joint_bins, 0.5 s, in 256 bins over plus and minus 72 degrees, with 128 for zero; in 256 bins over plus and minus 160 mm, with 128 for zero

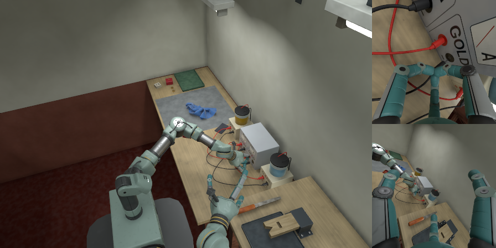R joints 89 42 -23 135 -126 88 -70, 395 -87 484, 61 79 -7, 79 -61 -1, 142, tips 0 -82 147, 71 41 147, -71 41 147. L joints 102 44 -117 95 -138 61 55, 666 292 45, 61 6 -79, 79 7 61, 2, tips 0 8 130, 8 -3 133, -10 -3 133. Torso joints 252. Base. Camera 138 -591 1285, 16 73 -67, 96 -28 -8

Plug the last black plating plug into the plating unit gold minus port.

128 128 128 128 128 128 128 255 128 128 128 128 128 128 128 128 128 127 126 129 123 131 127 125 0 128 128 128 128 128 128 128 128 128 128 128 128 128
